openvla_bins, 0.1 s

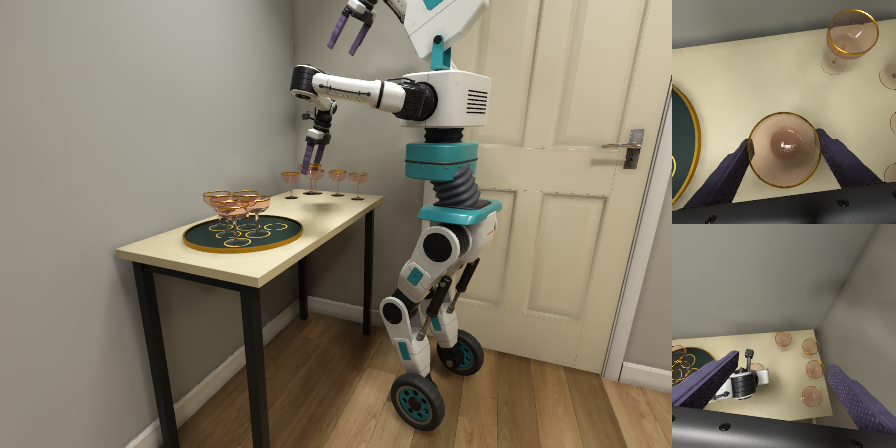R 23 -681 1394, -49 68 54, 60 -19 78, 128. L -107 -224 1476, -28 88 39, 39 -27 88, 90. Base. Camera 1114, 0 -96 -28

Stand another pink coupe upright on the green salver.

128 128 128 128 128 128 255 122 132 111 128 115 124 167 128 128 128
